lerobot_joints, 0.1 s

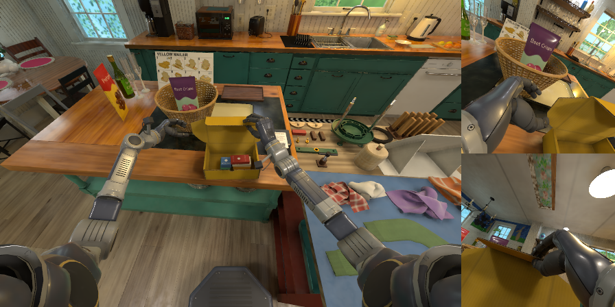R joints 44 36 -75 77 26 22 19, 646 -68 248, 77 56 -29, 34 3 94, 0, tips 15 40 124, 24 52 125, 7 53 126, -11 43 55, -22 42 51. L joints 42 43 -46 62 81 -39 14, 689 212 172, 31 -82 -47, -94 -33 -6, 52, tips 15 -14 124, 23 -81 125, 6 -80 125, -10 -40 66, -21 -39 60. Torso joints 680. Base. Head 0 49. Camera 111 0 677, 65 0 -76, 0 -100 0
{"right_j1.pos": 44.0, "right_j2.pos": 35.9, "right_j3.pos": -75.0, "right_j4.pos": 77.1, "right_j5.pos": 25.9, "right_j6.pos": 21.7, "right_j7.pos": 19.3, "right_grip.pos": 0, "right_thumb_x.pos": 15.1, "right_thumb_y.pos": 39.6, "right_thumb_z.pos": 123.7, "right_index_x.pos": 24.3, "right_index_y.pos": 52.4, "right_index_z.pos": 125.0, "right_middle_x.pos": 6.7, "right_middle_y.pos": 53.4, "right_middle_z.pos": 126.0, "right_ring_x.pos": -10.6, "right_ring_y.pos": 43.4, "right_ring_z.pos": 55.4, "right_little_x.pos": -22.3, "right_little_y.pos": 41.9, "right_little_z.pos": 50.7, "left_j1.pos": 42.0, "left_j2.pos": 43.2, "left_j3.pos": -46.5, "left_j4.pos": 61.9, "left_j5.pos": 81.0, "left_j6.pos": -39.3, "left_j7.pos": 13.8, "left_grip.pos": 54, "left_thumb_x.pos": 15.1, "left_thumb_y.pos": -13.7, "left_thumb_z.pos": 124.3, "left_index_x.pos": 23.5, "left_index_y.pos": -80.5, "left_index_z.pos": 125.3, "left_middle_x.pos": 6.3, "left_middle_y.pos": -80.3, "left_middle_z.pos": 125.1, "left_ring_x.pos": -9.8, "left_ring_y.pos": -40.0, "left_ring_z.pos": 66.2, "left_little_x.pos": -21.5, "left_little_y.pos": -39.1, "left_little_z.pos": 59.8, "t1.pos": 679.7, "forward.pos": 0.0, "left.pos": 0.0, "turn_left.pos": 0.0, "pan.pos": 0.0, "tilt.pos": 49.3}

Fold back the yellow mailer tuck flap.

{"right_j1.pos": 40.1, "right_j2.pos": 36.4, "right_j3.pos": -74.3, "right_j4.pos": 69.3, "right_j5.pos": 25.1, "right_j6.pos": 30.6, "right_j7.pos": 19.0, "right_grip.pos": 0, "right_thumb_x.pos": 17.2, "right_thumb_y.pos": 53.9, "right_thumb_z.pos": 118.1, "right_index_x.pos": 21.6, "right_index_y.pos": 46.7, "right_index_z.pos": 122.4, "right_middle_x.pos": 5.6, "right_middle_y.pos": 40.9, "right_middle_z.pos": 120.0, "right_ring_x.pos": -10.3, "right_ring_y.pos": 42.9, "right_ring_z.pos": 55.9, "right_little_x.pos": -21.8, "right_little_y.pos": 42.0, "right_little_z.pos": 50.7, "left_j1.pos": 42.0, "left_j2.pos": 43.3, "left_j3.pos": -46.4, "left_j4.pos": 61.7, "left_j5.pos": 81.1, "left_j6.pos": -39.4, "left_j7.pos": 13.7, "left_grip.pos": 54, "left_thumb_x.pos": 15.2, "left_thumb_y.pos": -13.4, "left_thumb_z.pos": 124.3, "left_index_x.pos": 23.4, "left_index_y.pos": -79.9, "left_index_z.pos": 125.3, "left_middle_x.pos": 6.2, "left_middle_y.pos": -80.3, "left_middle_z.pos": 125.0, "left_ring_x.pos": -9.8, "left_ring_y.pos": -40.5, "left_ring_z.pos": 66.1, "left_little_x.pos": -21.3, "left_little_y.pos": -39.1, "left_little_z.pos": 59.9, "t1.pos": 679.6, "forward.pos": 0.1, "left.pos": -0.1, "turn_left.pos": 0.0, "pan.pos": -0.1, "tilt.pos": 49.3}
